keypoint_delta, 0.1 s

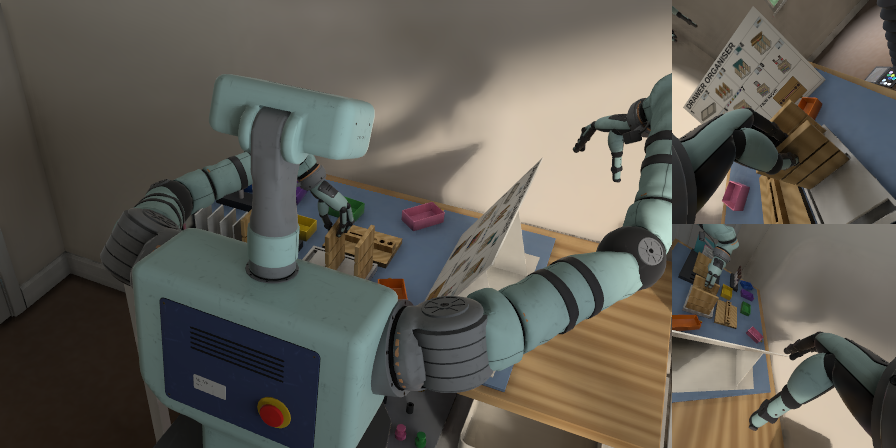R 481 617 1081, -4 100 8, -43 -9 90, 81, tips 13 -10 103, 18 89 104, 3 90 105. L 14 885 1229, 6 100 -2, -92 6 38, 5, tips 12 -31 105, 17 -48 105, 4 -49 105. Base. Camera 1799, 1 58 82, 100 -2 0

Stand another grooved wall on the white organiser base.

R500500501501501500501501500t500500500i500500500m500500500 L501507501502499499493500502t501486495i499509497m500505498 B500500500
